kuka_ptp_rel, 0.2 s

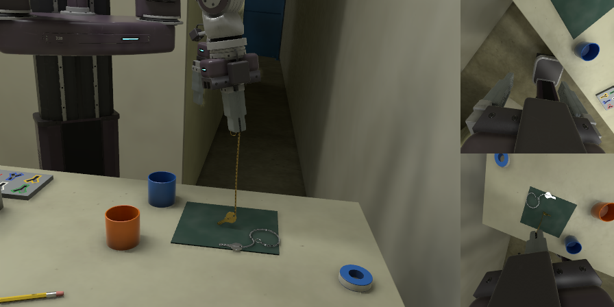R joints -31 60 15 49 1 45 38, 567 120 211, 17 12 -98, -13 -98 -14, 2. L joints 3 19 30 116 0 15 -3, 360 206 207, 0 0 -100, 0 -100 0, 94. Torso joints 895. Camera 1150 -294 431, -77 53 -36, 55 83 7

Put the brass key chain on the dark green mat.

R: PTP_REL {A1 -0.78, A2 4.76, A3 -0.94, A4 -3.62, A5 -0.13, A6 -1.49, A7 0.88}
R: GRIP(3.9)
